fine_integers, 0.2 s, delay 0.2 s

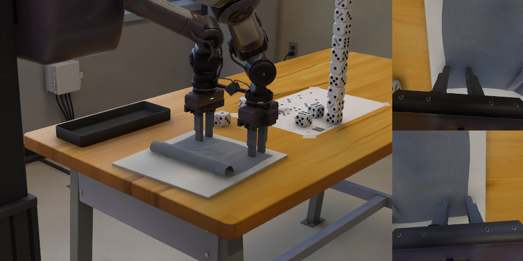R 601 -93 21, 1 0 -100, 100 -1 1, 30. L 598 78 21, 0 0 -100, -100 1 0, 30. Base. Camera -675 -971 625, 72 61 -34, 65 -76 1
60130,-9272,2118,22329,22079,107,2975,59806,7794,2111,-22079,22322,-48,2980,0,0,0

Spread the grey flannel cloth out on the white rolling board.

60032,-9244,1783,22335,22090,99,2578,59774,7871,1814,-22080,22322,110,2581,-5,3,-1
